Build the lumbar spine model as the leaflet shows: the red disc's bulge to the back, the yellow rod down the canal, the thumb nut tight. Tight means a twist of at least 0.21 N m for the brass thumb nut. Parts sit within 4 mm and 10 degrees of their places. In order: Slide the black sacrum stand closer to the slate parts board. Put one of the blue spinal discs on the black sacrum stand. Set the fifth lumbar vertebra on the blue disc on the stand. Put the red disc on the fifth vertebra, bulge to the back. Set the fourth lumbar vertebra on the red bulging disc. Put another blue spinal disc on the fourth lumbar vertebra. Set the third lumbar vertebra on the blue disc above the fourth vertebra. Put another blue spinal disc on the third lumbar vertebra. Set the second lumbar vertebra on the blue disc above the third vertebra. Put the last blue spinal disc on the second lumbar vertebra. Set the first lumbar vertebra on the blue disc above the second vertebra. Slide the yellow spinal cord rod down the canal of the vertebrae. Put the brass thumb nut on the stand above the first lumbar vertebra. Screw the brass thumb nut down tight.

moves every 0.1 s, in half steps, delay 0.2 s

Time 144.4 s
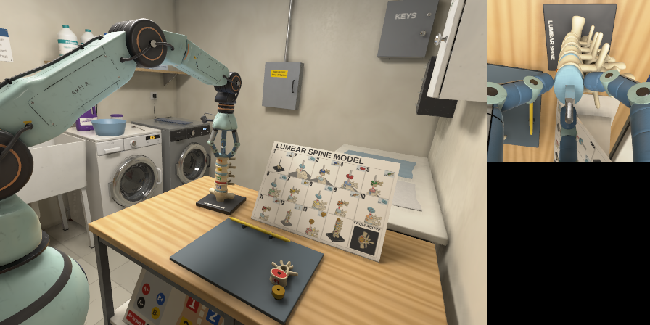C517 R482562486499600498582502557037t500473646i524513646m477512646e432480418

R500498500
R502484499502500499500
R508472497
R525474487504496499500
R543486475504494499500
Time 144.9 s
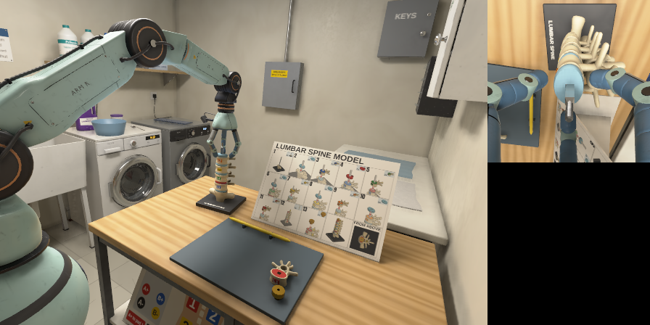C517 R482561486499600498582502558048t500468647i528516647m472516646e432480418

R559506455506492498500
R563528437509492496500
R555536421509490496500m500500501
R543536412508490494500
R535536407508492494500
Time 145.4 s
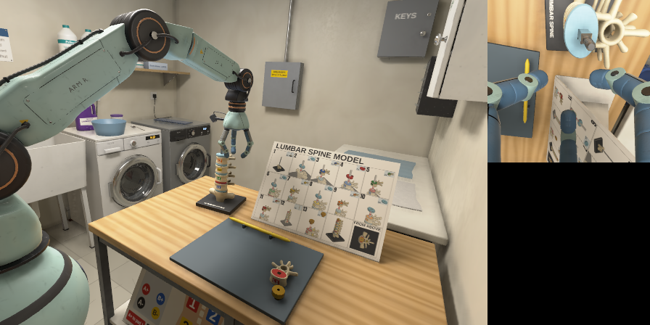C517 R494560477501600503578497562048t500468647i528516647m472516646e436476411

R530536403508492494500
R526536404508490494500
R525536402508490494500
R525536402505492494500
R523534404505492494500
